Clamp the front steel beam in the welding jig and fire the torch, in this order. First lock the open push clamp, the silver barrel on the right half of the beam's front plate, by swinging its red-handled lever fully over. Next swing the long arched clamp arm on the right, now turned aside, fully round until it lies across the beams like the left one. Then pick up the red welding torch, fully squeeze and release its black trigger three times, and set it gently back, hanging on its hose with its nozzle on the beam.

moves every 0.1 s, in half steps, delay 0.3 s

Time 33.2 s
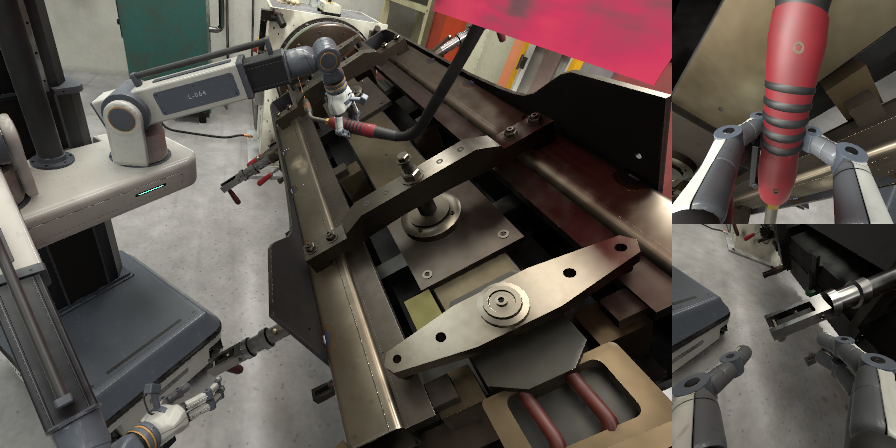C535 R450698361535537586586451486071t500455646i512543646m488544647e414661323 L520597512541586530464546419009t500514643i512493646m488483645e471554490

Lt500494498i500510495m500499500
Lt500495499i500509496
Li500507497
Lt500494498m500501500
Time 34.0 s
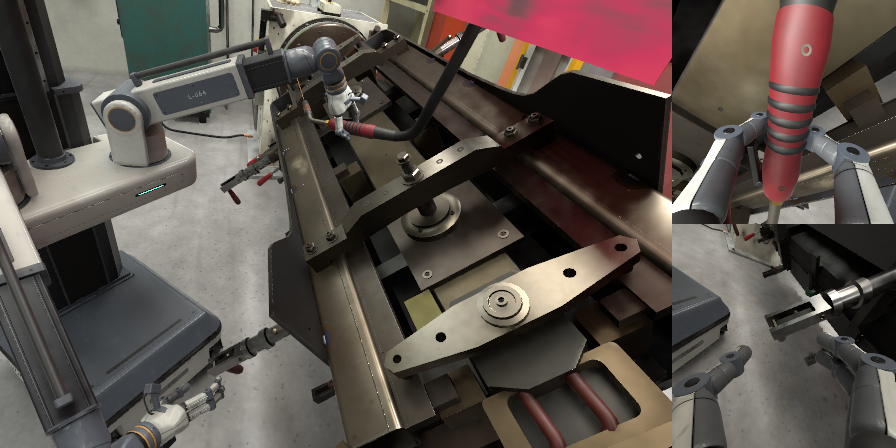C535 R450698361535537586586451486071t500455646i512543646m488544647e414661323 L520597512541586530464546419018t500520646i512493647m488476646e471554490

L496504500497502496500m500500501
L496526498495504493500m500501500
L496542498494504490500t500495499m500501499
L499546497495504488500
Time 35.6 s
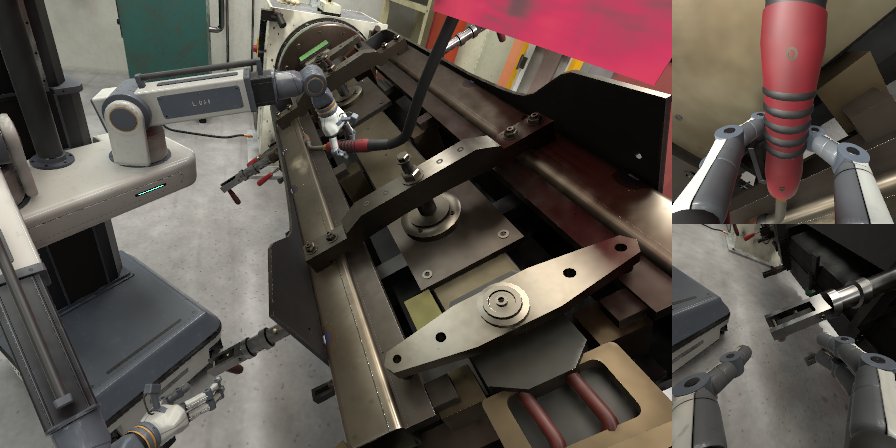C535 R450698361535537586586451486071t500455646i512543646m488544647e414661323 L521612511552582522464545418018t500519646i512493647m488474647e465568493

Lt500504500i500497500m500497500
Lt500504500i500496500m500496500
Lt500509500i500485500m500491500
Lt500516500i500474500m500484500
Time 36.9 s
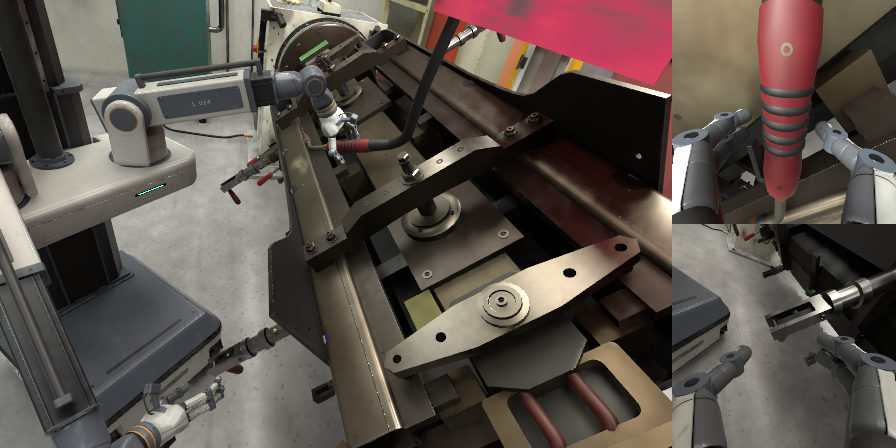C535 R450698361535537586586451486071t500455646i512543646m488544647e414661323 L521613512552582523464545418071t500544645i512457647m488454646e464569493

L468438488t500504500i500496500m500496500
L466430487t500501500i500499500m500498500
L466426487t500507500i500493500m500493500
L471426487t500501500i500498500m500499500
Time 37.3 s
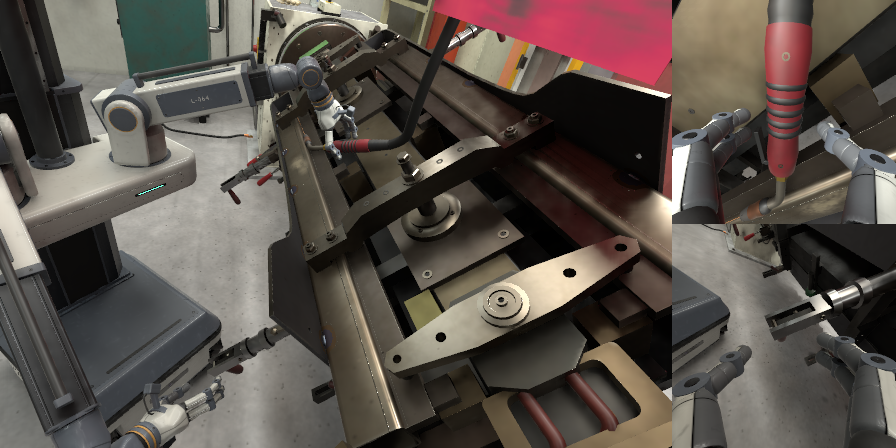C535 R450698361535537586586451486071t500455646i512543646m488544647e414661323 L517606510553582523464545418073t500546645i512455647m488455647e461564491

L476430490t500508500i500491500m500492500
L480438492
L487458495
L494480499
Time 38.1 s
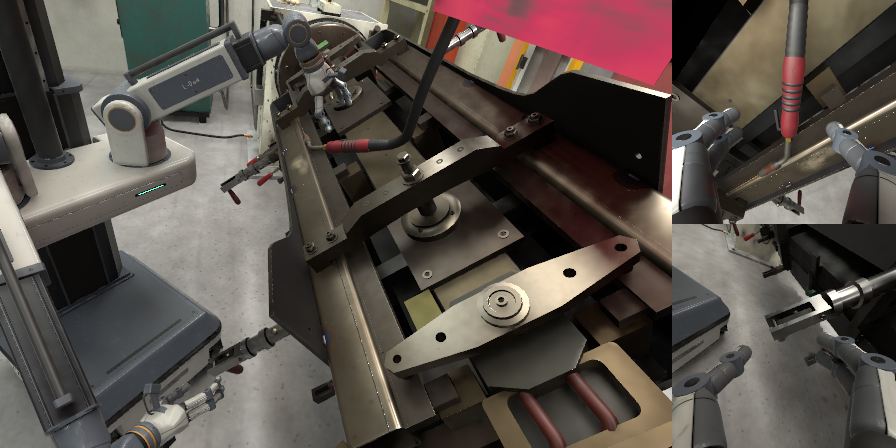C535 R450698361535537586586451486071t500455646i512543646m488544647e414661323 L507584506553582523464545418095t500556645i512444647m488445647e454546488

hold
hold
L498496499
hold
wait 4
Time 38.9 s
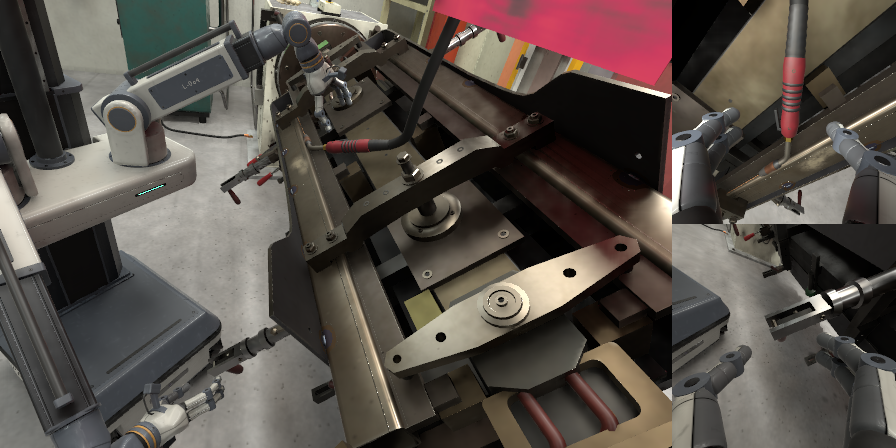C535 R450698361535537586586451486071t500455646i512543646m488544647e414661323 L507583506553582523464545418095t500557645i512444647m488445647e454546488

hold
hold
hold
hold
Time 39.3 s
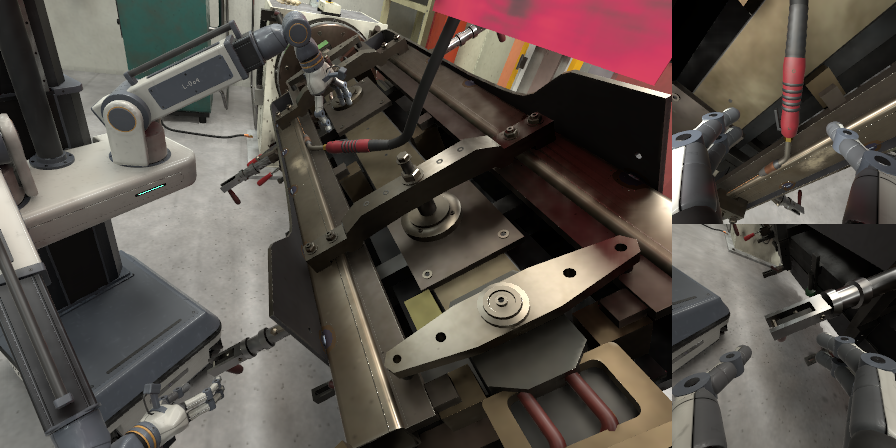C535 R450698361535537586586451486071t500455646i512543646m488544647e414661323 L507583506552582523464545418095t500557645i512444647m488445647e454546488

hold
hold
hold
hold
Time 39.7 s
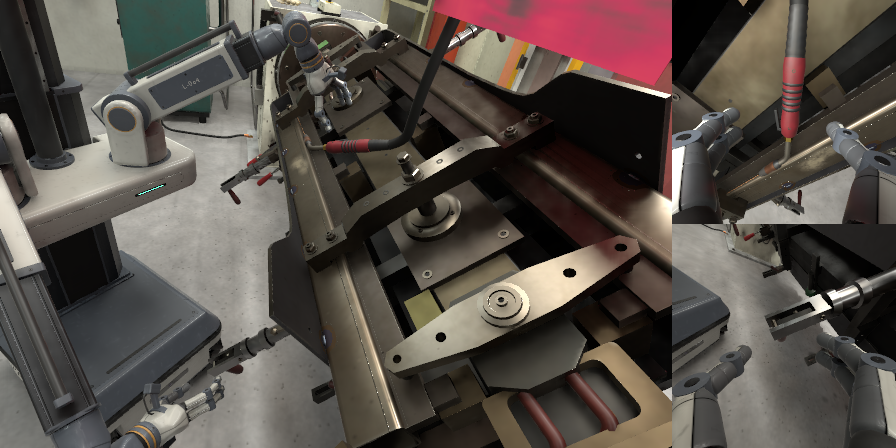C535 R450698361535537586586451486071t500455646i512543646m488544647e414661323 L507583506552582523464545418095t500557645i512444647m488445647e454546488

done
